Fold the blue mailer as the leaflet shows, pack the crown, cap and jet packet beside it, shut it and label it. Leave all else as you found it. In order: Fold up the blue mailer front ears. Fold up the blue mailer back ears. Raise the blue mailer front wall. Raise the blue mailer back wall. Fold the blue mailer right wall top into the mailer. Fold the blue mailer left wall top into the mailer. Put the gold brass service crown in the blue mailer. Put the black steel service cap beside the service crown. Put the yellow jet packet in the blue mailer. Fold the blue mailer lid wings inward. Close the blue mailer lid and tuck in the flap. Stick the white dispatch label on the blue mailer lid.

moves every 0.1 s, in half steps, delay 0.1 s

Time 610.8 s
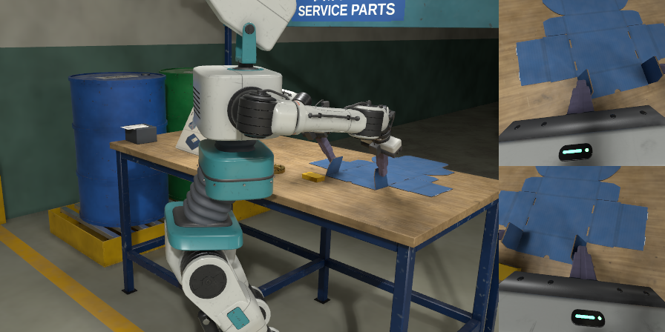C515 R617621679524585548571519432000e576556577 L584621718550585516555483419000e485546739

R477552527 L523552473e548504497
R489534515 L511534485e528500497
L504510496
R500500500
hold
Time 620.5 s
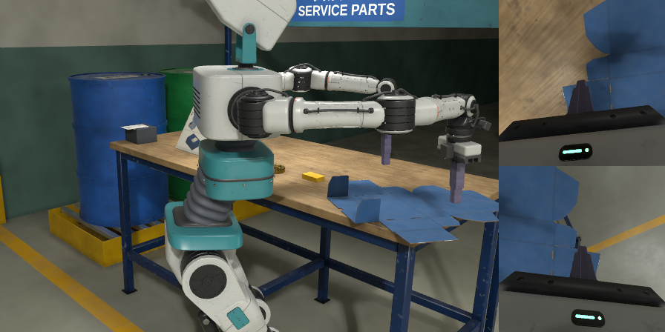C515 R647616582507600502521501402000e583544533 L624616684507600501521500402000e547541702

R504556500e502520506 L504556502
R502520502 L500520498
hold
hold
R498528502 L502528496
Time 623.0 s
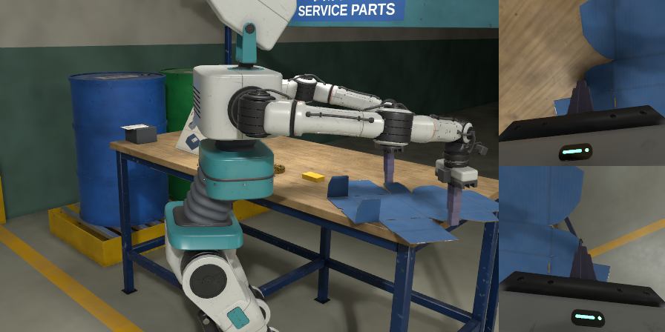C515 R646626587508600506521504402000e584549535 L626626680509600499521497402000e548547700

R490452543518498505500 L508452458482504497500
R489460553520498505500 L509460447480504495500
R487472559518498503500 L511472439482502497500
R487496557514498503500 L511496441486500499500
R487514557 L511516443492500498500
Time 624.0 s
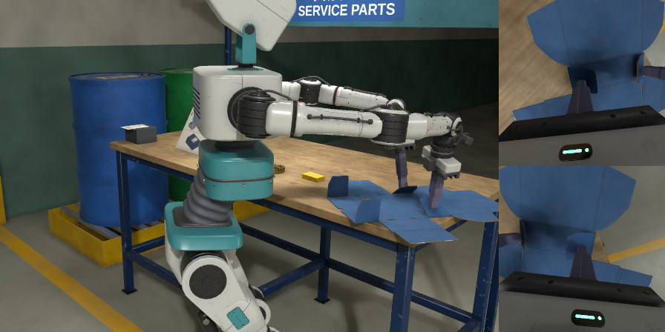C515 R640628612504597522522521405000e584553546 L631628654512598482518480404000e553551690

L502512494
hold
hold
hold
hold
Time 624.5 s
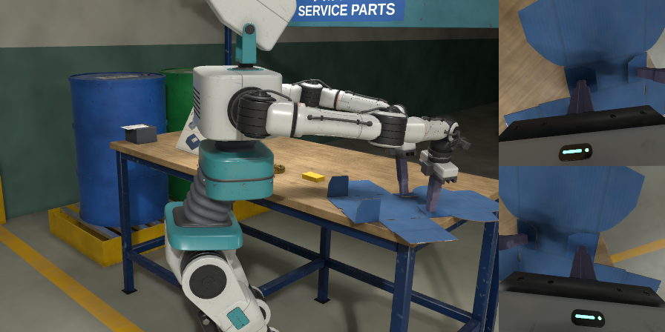C515 R640629613504597522522521405000e584554547 L632629653512598482518480404000e553552690

hold
hold
hold
R502496498 L500496502
R505474486 L497474516
R508450470 L494450532
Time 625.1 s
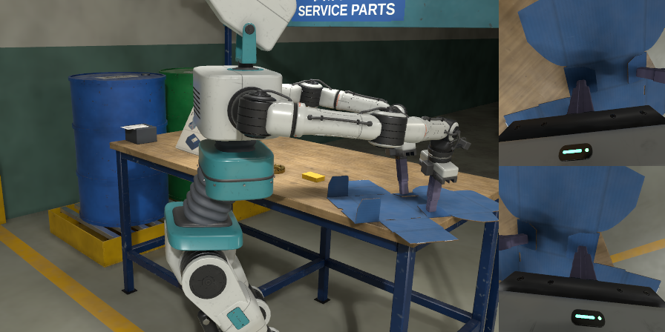C515 R640628613504597522522521405000e584553546 L631628653512598482518480404000e553551691

R510442455 L490442545
R507446452500498500510 L488446547500502500510
R500446456498488498508 L484444541504510500508
R488442467494478494511 L475440527506522498511
R465450474494474494500e494466458 L452450508508526498500e474464541
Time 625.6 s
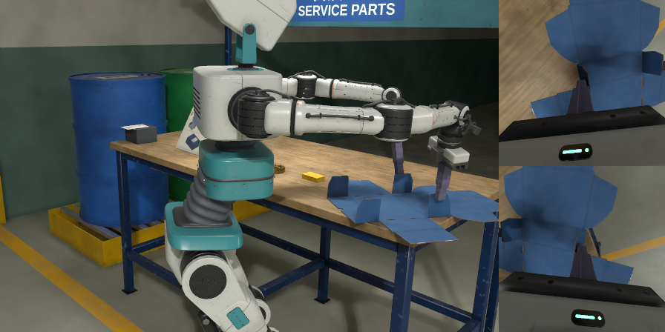C515 R642613602504598522528520406003e584545535 L628613664513598483513481403000e548543701

R439466479496474498503e491474444 L430468494508526500514e468468546
R421484478498478500500e487486435 L411484485506522502500e463478550
R411496477500482502500e482496431 L399496481502516504500e455488554
R405500477500484504500e481500435 L393500480500514506500e456492548
R405500477500486504505e479500441 L393502480500516506504e458494542
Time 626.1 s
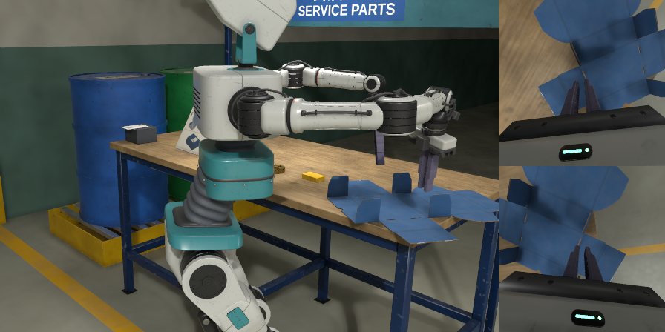C515 R623607595502598520547517413013e580542517 L606607662510598485493486401014e536537715

R405502477500486504500e477502443 L395502479502516506500
R407502479500484506505e477504449 L395502479502514506505
R413500487502480504500e482502465 L401500479502518504500
R428500498504476502508e487500477 L413502481502524504508
R459498516506472498500e498506496 L445500485502530502500
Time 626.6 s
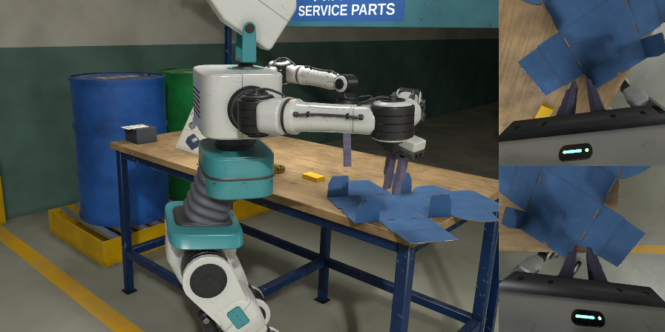C515 R598607590497598521560518422031e574542505 L579607656505599487477488403031e527536723

R492498532506468496509e509508514 L475500489502534500509
R510500542506466494500e516502529 L493502490502536498500
R516498543508466494508 L500502492502536498509
R516496543510466491500 L502500492502534498500
R516496545510466491509 L502500492502534496508
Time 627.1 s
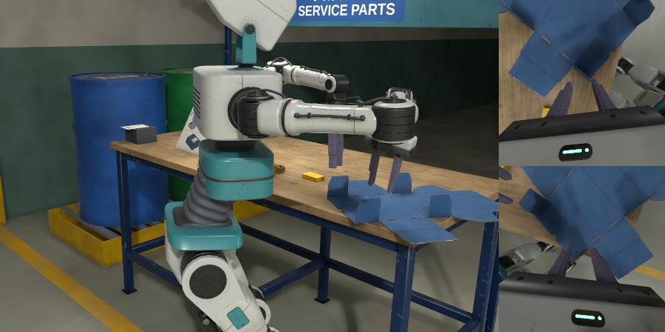C515 R597606600495596526582519446048e577543511 L573607654502599488447491415049e528536722

R516498545508466492500 L502502494502536496500
R516498545508466492509 L502500494502536496509
R516498547508466492500 L502500492504536496500
R515498549509466489508 L502502492504536496508
R513502557509466489500 L502504494502534496500
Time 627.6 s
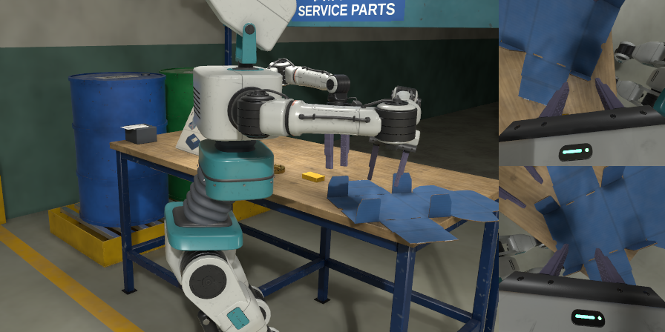C515 R602605612493595531596515477074e581546522 L574607652502599490422495438074e530537720

R510508570507466490508 L502506496502534498508e508498494
R506514586507466490500 L500510496504536498500
R503518596507466488508 L500514494504536498508
R501522600507468488500e507512592 L498516494504536498500
R501518596505470488500e501504588 L498514496504532498500
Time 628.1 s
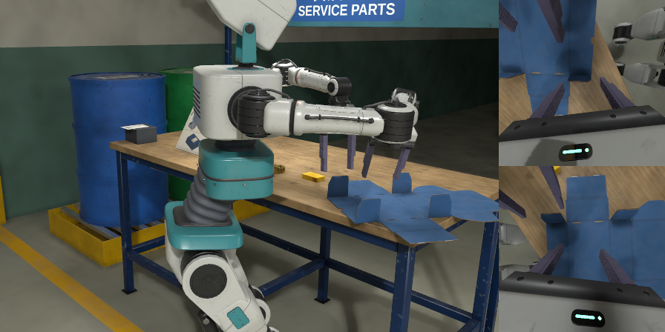C515 R603609634491593535599506510090e584549542 L574609650501600492406499467090e533538718

R501510560504482492500 L498508498502520498500e504500496
R501502520502494496500
hold
R500502498 L500502500
R502506500 L502504502
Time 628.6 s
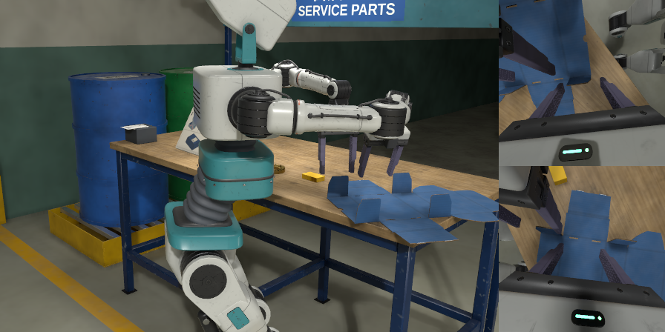C515 R603611645491593536598501521090e584549550 L574611650502600493402500479090e533538718

R504534500 L504524500500500500500
R506566500 L506544500
R506582500500502500500 L508552500
R506576500 L508548502
R502554500 L506532502500502500500
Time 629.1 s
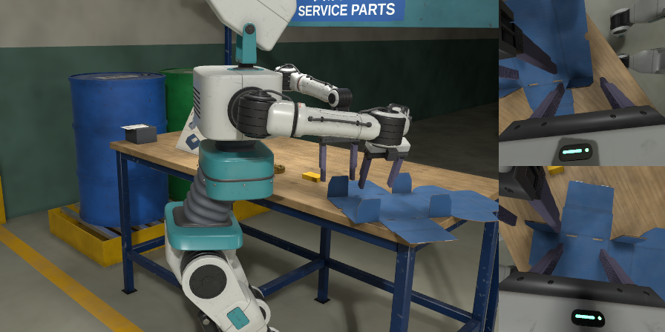C515 R605625645492593536598501520090e583558550 L575620650501600493402500479090e535543717

R500534500 L506516502
R500524500 L508508500
R500524500 L510508501
R500526498 L518504505
L528498507
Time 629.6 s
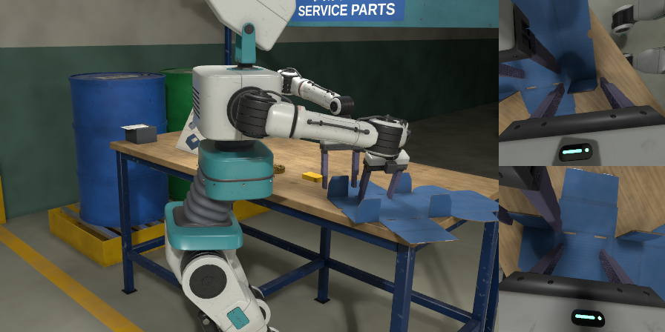C515 R605630645492593537598500520090e582560551 L577624650501600493402500480090e536545716

R500526498 L532482506
L538466508
L545460512
L551466513e509476487
L557472513e511478485
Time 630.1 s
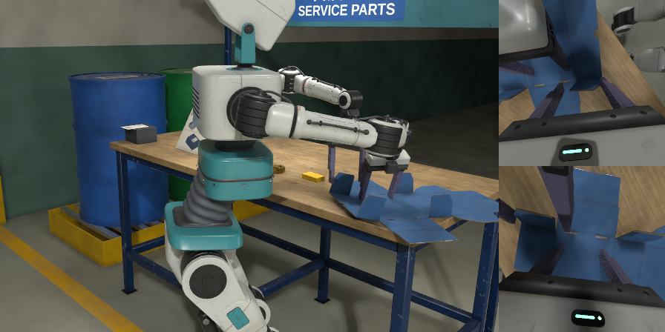C515 R606630645493593537598500520089e582560551 L584617652499600493402498480092e538541714

L561480513e515492483
L563490515e515500483
L561502515e515500481
L561514515
R494520498 L557522515
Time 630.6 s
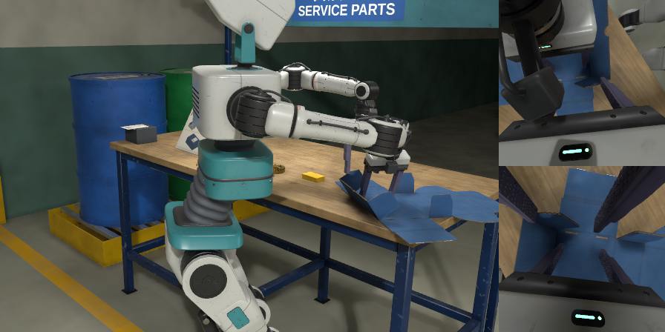C515 R606630645493592537598500520089e583560551 L598612654499600493402498480091e543540708

R496486500 L535524510
R498444500e506462498
R502406502
R500400500
R484414497
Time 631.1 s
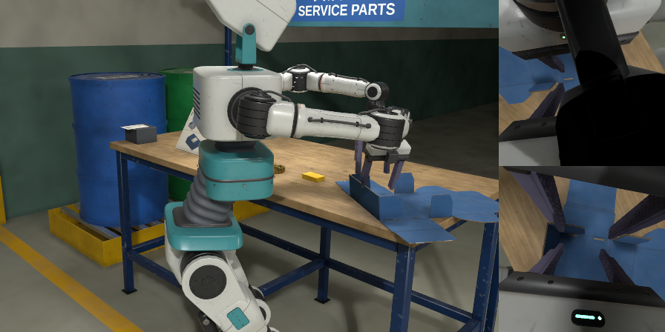C515 R605617645492593536598500520090e584552550 L604612655500600493402499480090e544541706

R468434494
R453482490
R451532491e501508476
R476570495
R506586502
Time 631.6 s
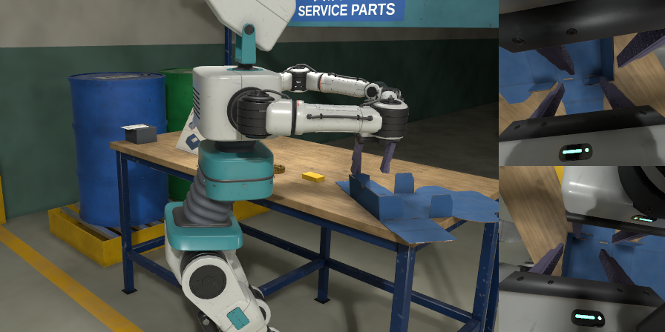C515 R595611643493593536598500520090e584550545 L604612655500600493402499480090e544541706

R518586505
R516572505
R512552501
R508534500
R504524500
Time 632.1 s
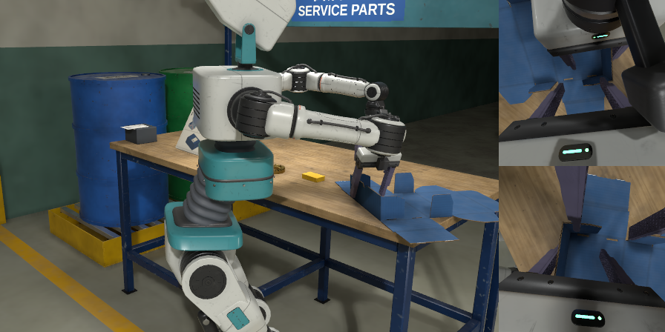C515 R598629643492593536598501520091e583560547 L604613656501600493402499480089e544541706

R504520502 L502510502
R504518500 L528490507498500496500
R502518500 L561470513496500494500
L587474517498500492500
L599494519503500490500
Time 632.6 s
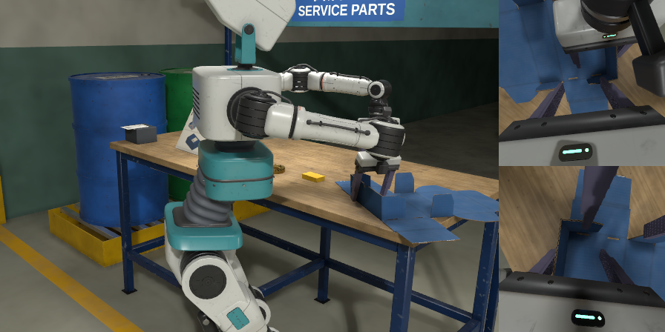C515 R599630643494593537598498520090e583560547 L613609657503600491402501480090e548540701

L601508519505498490500e538506428
L597508517505498490500e540504416
L563506513506500494500
L524506505
hold
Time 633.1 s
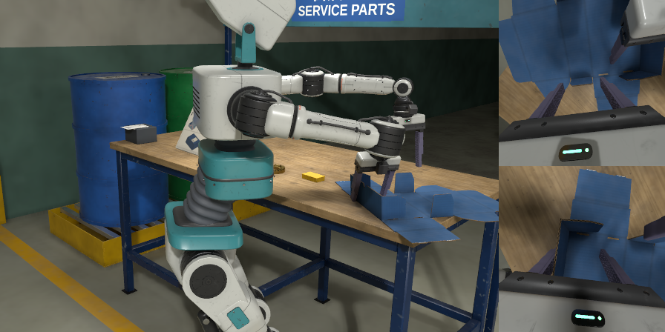C515 R599630643494593537598498520090e583560547 L633609661509599495402508480090e555542684

L504502502500500498500
R500516500498500506496
hold
R500516498498498506492
R498516498
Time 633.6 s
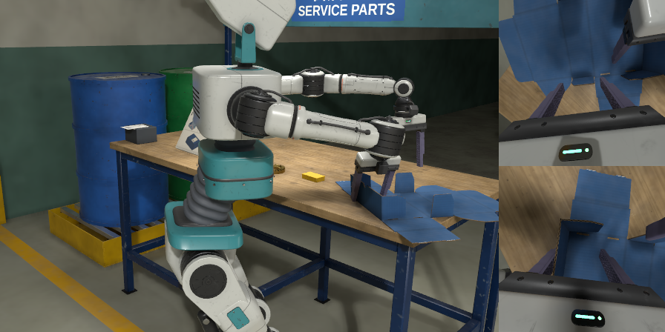C515 R599630644495593537598498520090e583560547 L634609661510599495402509480090e555542685

hold
L500502500
R494516498498500506495
hold
hold
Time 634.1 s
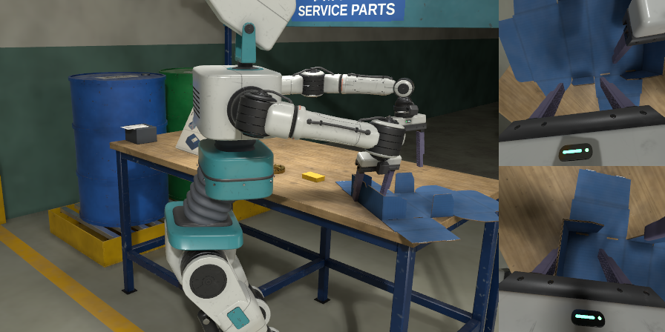C515 R599630644495593538598497520081e583560546 L634609661510599495402509480090e555542685

hold
hold
hold
L506530506500500496500
L511560509502500494500
L504576508
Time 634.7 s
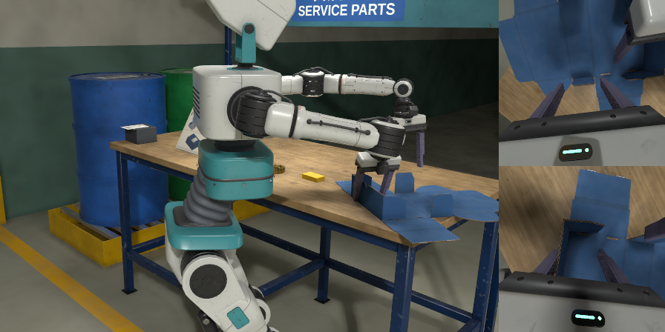C515 R599630644495593538598498520081e583560546 L634613662512599496403511480090e554545687

L496572500500500500500
L482544497498500506500
L470510494497500512500
L466478492497500514500
L460464492497500516500
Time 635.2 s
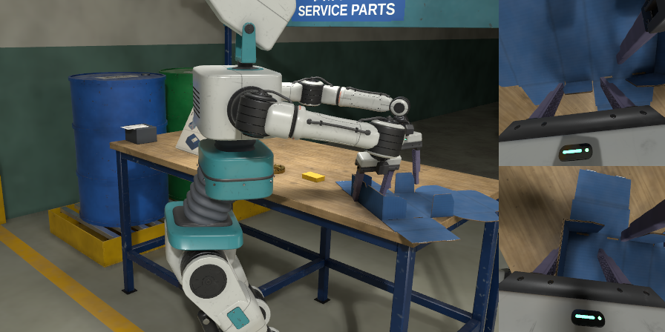C515 R599630644494593538598498520081e583560546 L631623662508600495402507480092e554549688

Re498508506 L453462490497500514500e493472518
L445470489497500514500
L437478487497502516500
L433486485497502518500
L431500486497500518500
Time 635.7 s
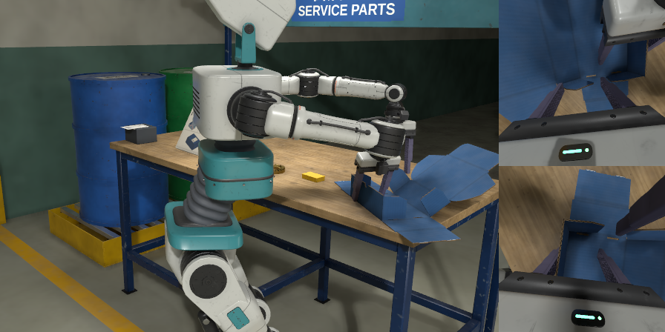C515 R599630644494593538598498521081e583560546 L620612659501600493402499480091e550542696

L433512487497500516491
L445522491499500512500
L462528494502500508478e491504515
L478526499506502504500e498500504
L490522503508502500474e498498502
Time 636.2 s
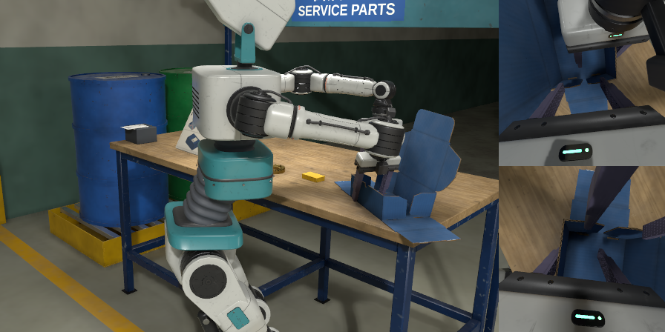C515 R599630644494593538598498521081e583560546 L607613657497600494402496479070e547541702

L496518502508500498500
L494516500508500500500
L496516500504500502500
hold
hold
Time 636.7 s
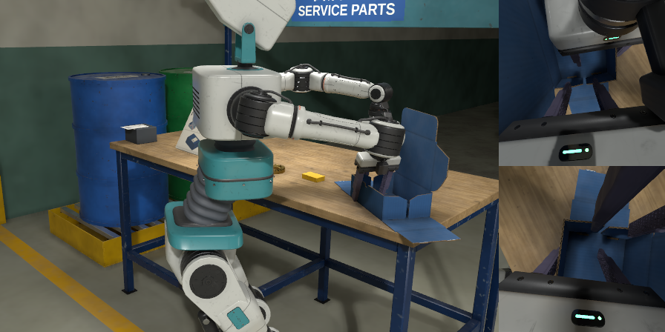C515 R599630644494593537598498521080e583560547 L607613657501600500402501480054e547540702

hold
R502490502498498506510
R502460506
R500420508e506456504 L494516500
R498394502500500502507e508438500
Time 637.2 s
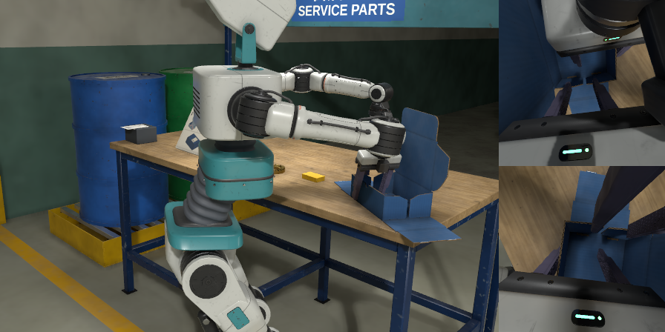C515 R599626644492593536598500522079e583556547 L607613657501600500402501479053e547540702

R501392486498506502500
R504408468496512504488
R511446439492522506500
R518480419488530507491
R523498409486534507500
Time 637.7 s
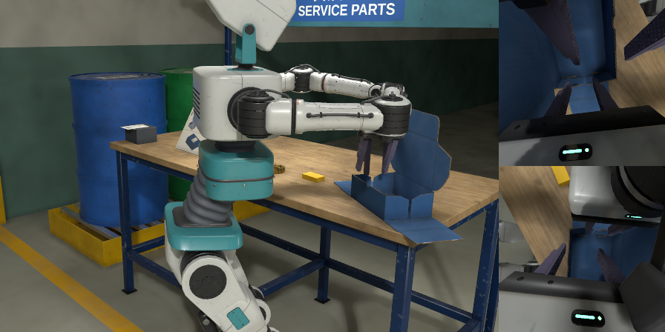C515 R600604634494594534600503509070e584545538 L607613657501600500402501479054e547540702

R523500407486534509491e493486440
R523502407486534509500e489486437
R523500409488534507492e487484441
R521500407486534507500
R523500409486534507491
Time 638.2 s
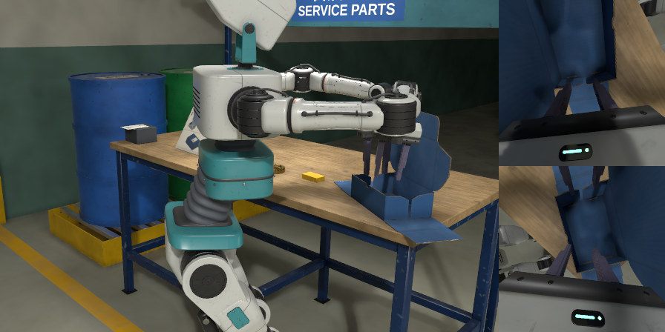C515 R606603609497597524597509476052e581541521 L607613657501600500402501479054e547540702

R523504413488534509500
R524508415490536509492
R522514421493536510500
R522518427497536510493e482500461
R525522433499536510500
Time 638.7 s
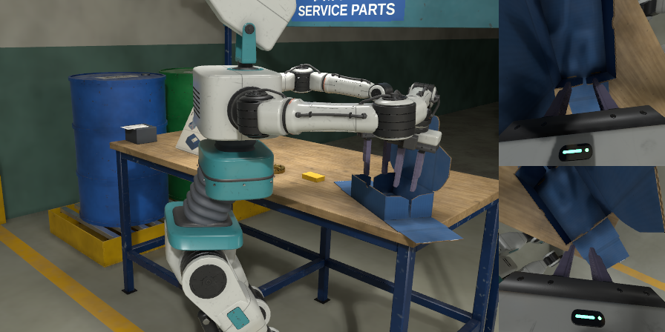C515 R612605586496598517582513445028e576542509 L607613657501600500402501479054e547540702

R527526437501534510493
R525530443503534510500
R525532447505536510493
R525532447505536510500
R525534447505536510494
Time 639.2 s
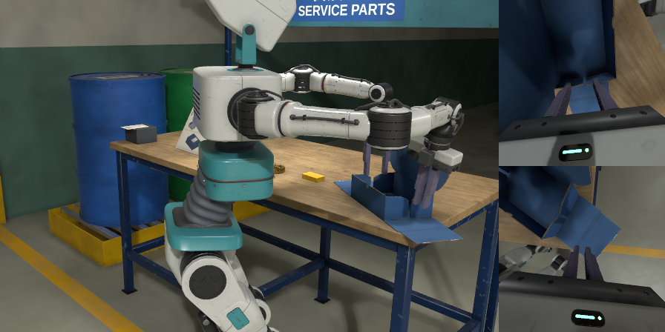C515 R619612569493597522558522421015e571546500 L607613657501600500402501479054e547541702

R525532449504536508500
R527532449506534508493
R527532447507534510500
R525530451505532510500e487508487
R515518471502520506500e496500494
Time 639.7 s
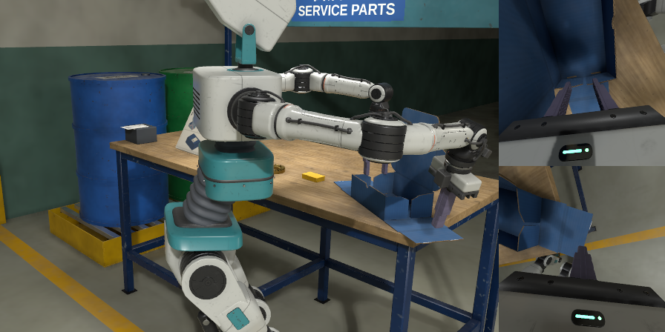C515 R626621555492595530527531409000e567550495 L607613657501600500402501479054e547540702

R505506490500508500500
hold
hold
R501524510502498502500
R501546516504498502500
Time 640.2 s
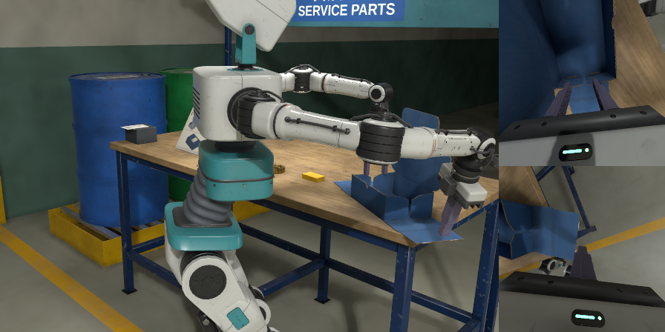C515 R627623552494595531521531407000e567551495 L607613657501600500402501479054e547540702

R499554518504498502500
R499548520504500500500
R497542520
R497534518
R497508516498500500500
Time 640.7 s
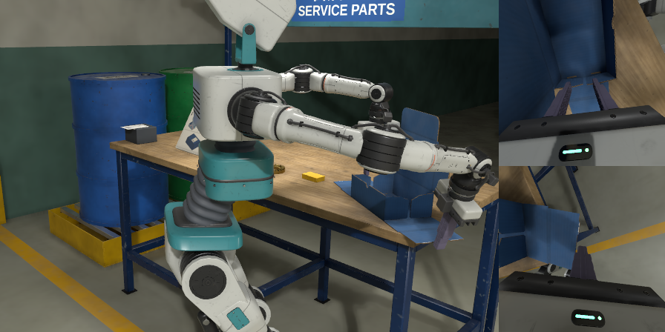C515 R626636557492594534521535409000e569556498 L607613657501600500402501479053e547540702

R497482514496500500500
R499460514492500498500
R497452516490500497500
R497446524492500498500e506466506
R494446530
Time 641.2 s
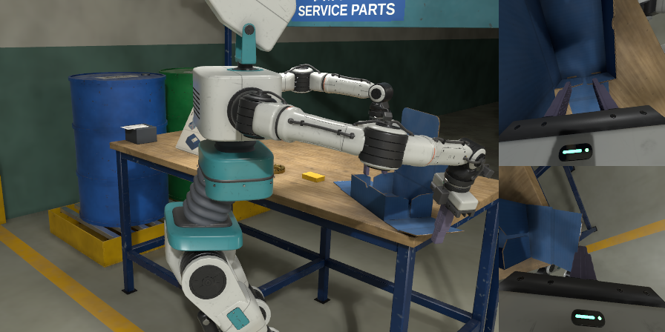C515 R626628560494596527521528406000e570551499 L607613657501600500402501479053e547540702

R490452545506498502500
R489464553512498503500
R492480540510500503500
hold
hold
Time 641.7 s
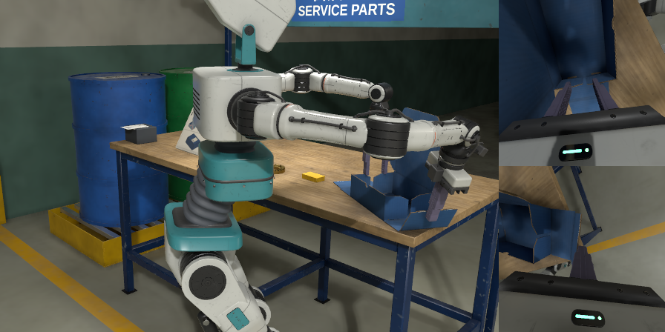C515 R624619569492595531521532408000e571549500 L607613657501600500402501479053e547541702

hold
R493496528510500501511
R489488553518500503540
R487474561516500505540
R487460563512500503540
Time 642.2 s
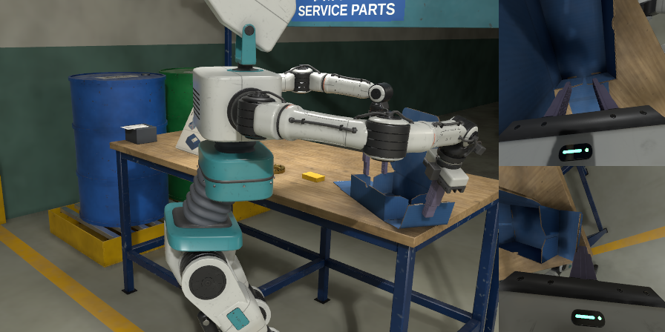C515 R622617576491592539521540411018e572550501 L607613657501600500402501479053e547541702

R485466567510500501533
R484482575508500502500e513494523
R484498577506500502500
R484504575
R485510567494500498500
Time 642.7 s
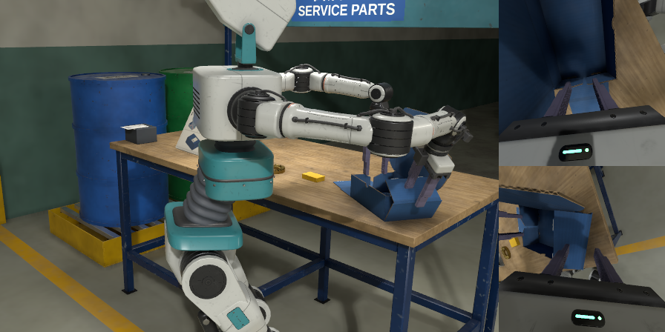C515 R617611595489588546520547414062e576549509 L607613657501600500402501479054e547540702

R489516559484500497503
R494518540474500495500
R499520520468500494505
R507526512466500492500e520470573
R513532509464500492496e516480577
